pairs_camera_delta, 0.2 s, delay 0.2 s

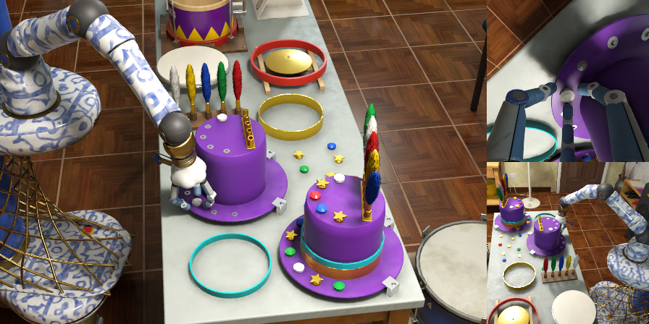R -117 95 1804, 15 68 72, 86 -45 25, 38, tips 0 -28 148, 22 13 147, -23 13 147. Base. Camera 1260, -2 -77 -64

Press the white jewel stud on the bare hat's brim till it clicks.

position x=+0 y=-1 z=+0 rotation rx=-1.6 ry=-8.7 rz=-9.7 grip=-3 thumb thumb_x=+0 thumb_y=+2 thumb_z=+0 index index_x=+0 index_y=+0 index_z=+0 middle middle_x=+1 middle_y=+0 middle_z=+0 | base forward=+0 left=+0 turn_left=+0.0
